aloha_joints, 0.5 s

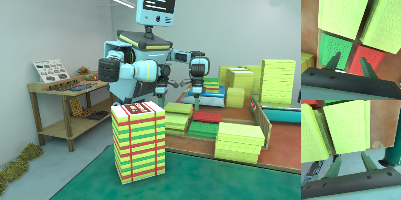R joints 102 55 -93 133 -101 87 56, 346 -216 129, -2 -1 -100, 39 -92 0, 61. L joints 107 -8 -96 62 -93 84 -87, 511 -98 129, 1 1 -100, -38 92 0, 61. Torso joints 447. Base. Camera 951 -1067 464, -60 75 -27, 78 62 -2
[1.868, -0.136, -1.668, 1.078, -1.619, 1.458, -1.525, 0.56, 1.775, 0.964, -1.615, 2.329, -1.759, 1.514, 0.973, 0.56, 0.447, 0.000, 0.000, 0.000]

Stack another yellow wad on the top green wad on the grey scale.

[1.868, -0.134, -1.668, 1.081, -1.620, 1.456, -1.524, 0.56, 1.775, 0.961, -1.615, 2.328, -1.758, 1.516, 0.973, 0.56, 0.447, -0.004, -0.005, -0.077]
